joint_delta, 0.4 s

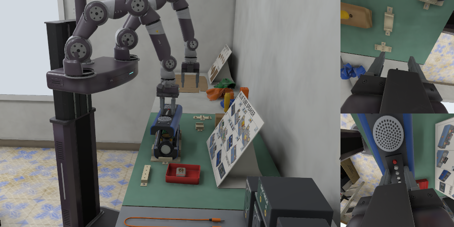R joints -36 29 37 92 0 22 -69, 361 29 182, 0 0 -100, 97 26 0, 38. L joints 37 31 18 114 1 17 -108, 330 395 216, 0 -1 -100, -94 -35 0, 66. Torso joints 850. Base. Camera 970 -1343 697, -38 87 -33, 92 40 1

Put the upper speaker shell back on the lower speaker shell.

R480559509459513471448490 L498499501501493498508500 B500500500
